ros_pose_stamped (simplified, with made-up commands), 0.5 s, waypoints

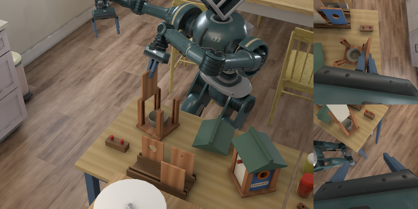R 405 -399 314, 20 55 -81, 94 -34 0, 100. L 426 -32 280, 50 9 -86, 17 -98 0, 7. Base. Camera 1306 1093 1304, -49 -59 -64, -78 63 1
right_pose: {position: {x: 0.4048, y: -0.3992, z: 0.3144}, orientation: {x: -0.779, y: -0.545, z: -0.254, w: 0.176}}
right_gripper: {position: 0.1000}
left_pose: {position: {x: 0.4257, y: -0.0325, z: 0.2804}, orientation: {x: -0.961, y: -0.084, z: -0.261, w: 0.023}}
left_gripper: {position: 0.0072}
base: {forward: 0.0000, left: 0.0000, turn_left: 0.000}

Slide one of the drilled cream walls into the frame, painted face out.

right_pose: {position: {x: 0.4050, y: -0.3991, z: 0.3144}, orientation: {x: -0.779, y: -0.544, z: -0.255, w: 0.177}}
left_pose: {position: {x: 0.4257, y: -0.0321, z: 0.1968}, orientation: {x: -0.962, y: -0.083, z: -0.257, w: 0.025}}
left_gripper: {position: 0.0001}
